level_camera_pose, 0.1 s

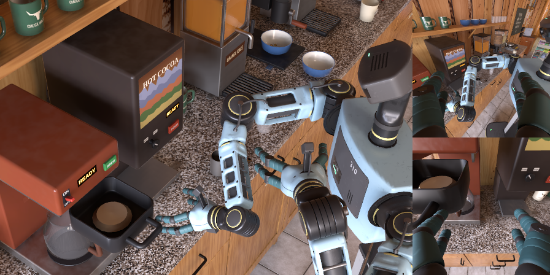R -29 1249 1067, -74 44 51, 57 0 82, 104, tips 19 -60 131, 19 60 131, -19 61 131, -19 -60 131. L 207 862 882, -10 30 95, 99 -1 11, 112, tips 19 66 131, 19 -66 131, -19 -66 131, -19 66 131. Camera 1547, 3 68 74, 100 -4 0
R493812517426544551557500582104t500500500i500500500m500500500r500500500 L552716471490530595599499511112t500500500i500500500m500500500r500500500

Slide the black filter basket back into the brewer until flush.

R488812520426544551557500582104t500501500 L552716471489530595599499511112
